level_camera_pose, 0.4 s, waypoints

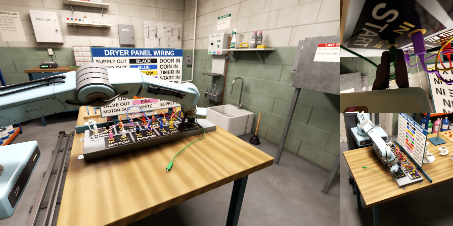R 101 304 722, 16 79 59, -97 0 26, 11. Base. Camera 358, 0 35 94, 100 -1 0
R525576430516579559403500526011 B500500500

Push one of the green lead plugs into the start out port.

R525578430513581558403498525000 B500501500
